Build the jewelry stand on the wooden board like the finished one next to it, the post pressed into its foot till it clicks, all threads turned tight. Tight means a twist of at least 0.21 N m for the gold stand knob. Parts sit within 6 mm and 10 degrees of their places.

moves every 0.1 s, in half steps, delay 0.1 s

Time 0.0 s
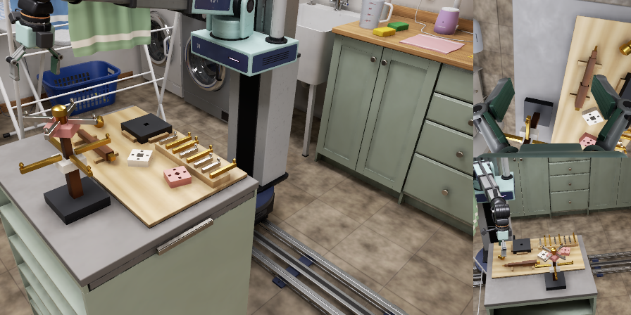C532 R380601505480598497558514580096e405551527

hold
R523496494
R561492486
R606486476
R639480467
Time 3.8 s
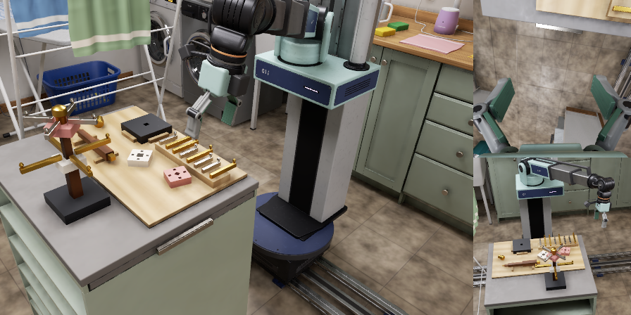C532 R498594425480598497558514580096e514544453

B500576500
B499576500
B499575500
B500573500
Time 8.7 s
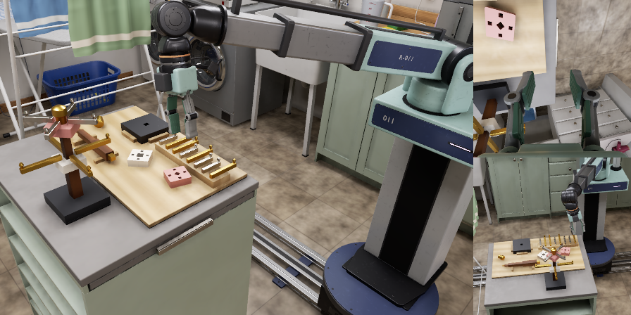C532 R477608455511597478564476427047e494557475

R366536611508604455500
R365538607510598455500
R362540606513594456500
R361544602515590455500
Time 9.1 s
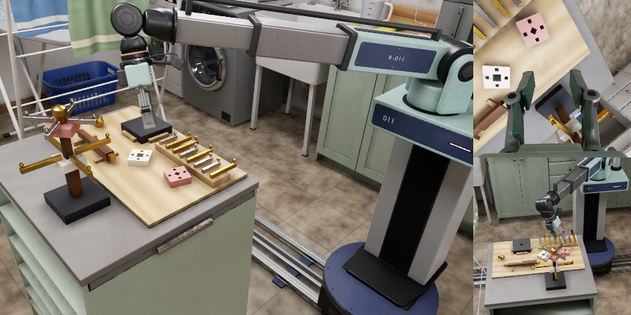C532 R455614473521594472506470405047e468563493

R360548598515584457500
R358552593516578459500
R358556588517572461500
R369556574514560466500
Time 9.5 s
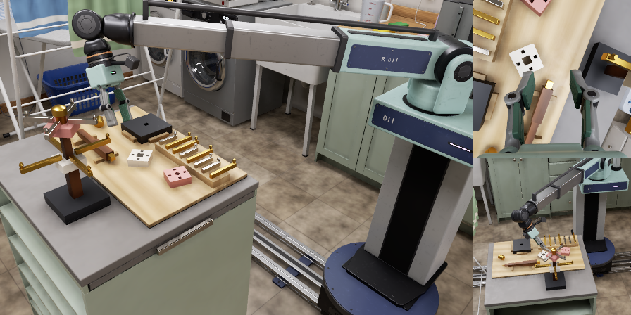C532 R433621489529590468455483412047e441572509

R387554560512548473500
R424542537509530482500
R460530519
hold
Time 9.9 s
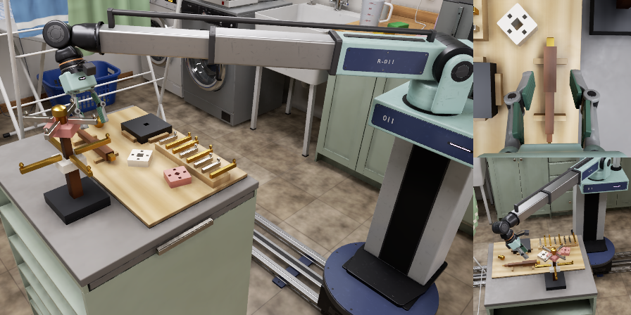C532 R413630500535587464430499429047e419581520

hold
hold
hold
R512526498
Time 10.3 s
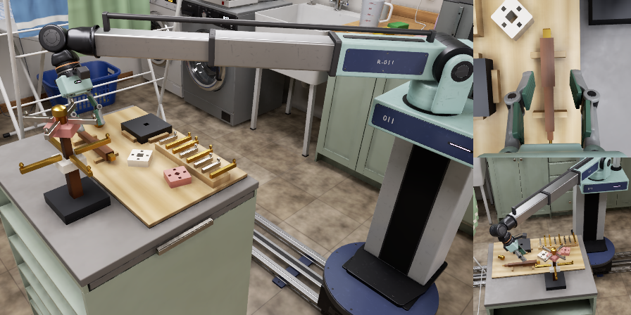C532 R412632500535587464428500430047e417583521

R521552499
R521574499
R513578500500502500500
R506574500
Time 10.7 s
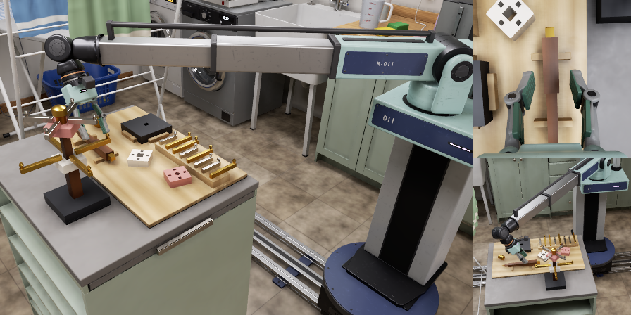C532 R414639500535587464428500430047e419588521

R502564499
R500546500
hold
hold
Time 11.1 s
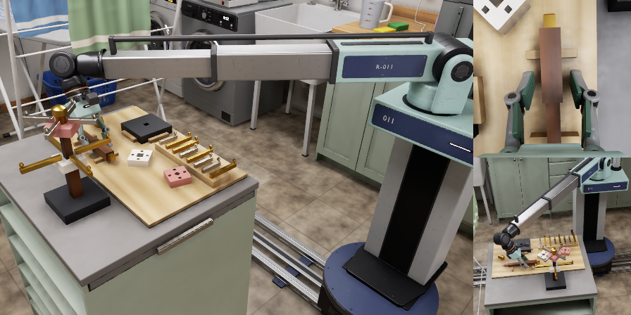C532 R415649500535587464428500431047e420598521

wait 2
R500500500500500500460
R500500500500500500460
R500500500500500500460
R500500500500500500460
